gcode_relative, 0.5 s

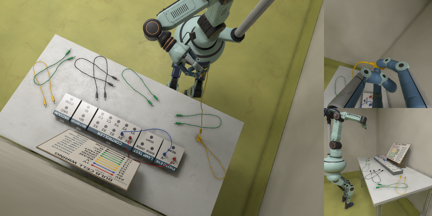R 402 -104 589, 51 85 -14, 86 -51 6, 18, tips 0 28 100, 8 1 141, -14 6 144. Base. Camera 881 -323 1531, -31 8 -95, -9 99 11

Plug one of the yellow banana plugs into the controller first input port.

G91 G1 X25.2 Y-52.1 Z-75.9 A12.0 B13.6 C-9.6 S3.0
